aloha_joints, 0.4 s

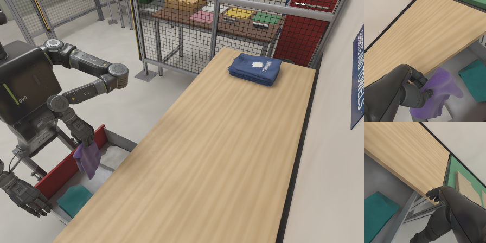R joints 43 82 -77 137 21 -57 76, 324 -293 882, 0 0 -100, 100 1 0, 96, tips 15 -12 123, 21 106 124, 4 106 125, -13 107 122, -28 103 103. L joints 76 15 -88 122 52 -102 101, 325 -20 960, -21 1 -98, -98 0 21, 1, tips 22 -42 123, 23 -61 127, 5 -55 126, -13 -49 122, -28 -51 109. Torso joints 346. Base. Camera 1028 -361 1761, -33 61 -72, 88 47 0
[1.318, 0.268, -1.530, 2.126, 0.908, -1.786, 1.770, 0.01, 0.022, -0.042, 0.123, 0.023, -0.061, 0.127, 0.005, -0.055, 0.126, -0.013, -0.049, 0.122, -0.028, -0.051, 0.109, 0.746, 1.425, -1.348, 2.395, 0.372, -1.003, 1.320, 1.00, 0.015, -0.012, 0.123, 0.021, 0.106, 0.124, 0.004, 0.106, 0.125, -0.013, 0.107, 0.122, -0.028, 0.103, 0.103, 0.346, 0.000, 0.000, 0.000]

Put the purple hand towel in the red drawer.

[1.322, 0.227, -1.616, 2.157, 0.923, -1.760, 1.884, 0.00, 0.022, -0.080, 0.100, 0.020, -0.032, 0.114, 0.005, -0.042, 0.119, -0.013, -0.048, 0.122, -0.028, -0.051, 0.109, 0.747, 1.425, -1.348, 2.395, 0.373, -1.004, 1.320, 1.00, 0.015, -0.012, 0.123, 0.021, 0.107, 0.124, 0.004, 0.106, 0.125, -0.013, 0.107, 0.122, -0.028, 0.104, 0.102, 0.346, 0.000, 0.000, 0.000]
